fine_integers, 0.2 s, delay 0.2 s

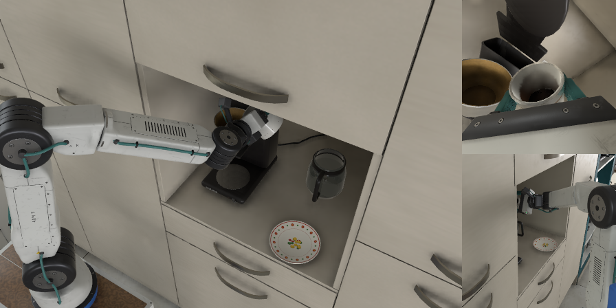R 800 -338 338, 97 4 -24, 21 -64 74, 75. Camera -72 -778 1172, 60 37 -71, 52 -85 -1
79986,-33774,33823,19320,9352,15394,7455

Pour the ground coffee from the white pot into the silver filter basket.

82626,-32506,33837,17720,10179,14373,6465
